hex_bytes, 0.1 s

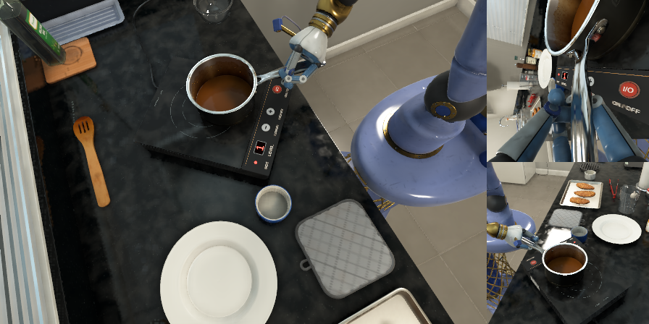R 67 548 399, -54 51 -67, 45 85 27, 32, tips 0 31 103, -13 -5 124, 14 -22 109. Camera 1596, -5 93 36, 100 6 0

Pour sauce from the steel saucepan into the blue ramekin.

7EC79B7BE7F38077CCE1F8008008008008008007F37F4800
